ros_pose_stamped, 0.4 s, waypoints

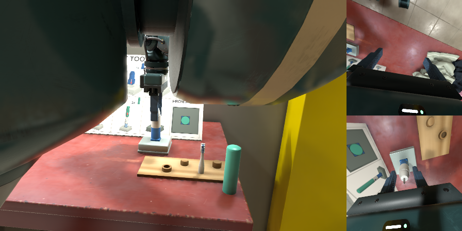R 574 -167 108, 0 0 -100, -98 20 0, 44. L 399 196 294, 0 0 -100, 0 100 0, 110. Base. Camera -99 -166 301, 96 -7 -28, -6 -100 3
right_pose: {position: {x: 0.5743, y: -0.1667, z: 0.1083}, orientation: {x: 0.634, y: -0.773, z: -0.001, w: 0.002}}
right_gripper: {position: 0.0441}
left_pose: {position: {x: 0.3991, y: 0.1961, z: 0.2941}, orientation: {x: 0.000, y: 1.000, z: 0.000, w: 0.000}}
left_gripper: {position: 0.1100}
base: {forward: 0.0000, left: 0.0000, turn_left: 0.000}

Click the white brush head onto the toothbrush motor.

right_pose: {position: {x: 0.5541, y: -0.1813, z: 0.1838}, orientation: {x: 0.746, y: -0.666, z: -0.002, w: 0.004}}
left_pose: {position: {x: 0.3991, y: 0.1962, z: 0.2940}, orientation: {x: 0.000, y: 1.000, z: 0.000, w: 0.000}}
base: {forward: -0.0001, left: 0.0000, turn_left: 0.000}
